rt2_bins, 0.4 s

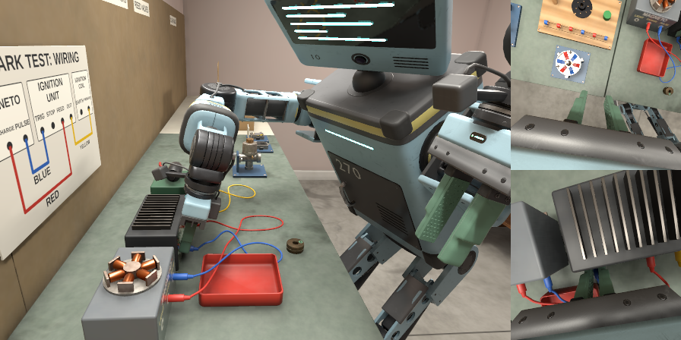R 565 8 49, 24 -9 -97, -34 -94 0, 11. L 391 408 257, 28 -10 -96, -34 -94 0, 32. Base. Camera 691 591 436, -40 -85 -35, -91 42 4

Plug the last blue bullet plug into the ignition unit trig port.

0 118 132 131 140 157 128 202 128 128 128 128 128 128 182 128 128 128
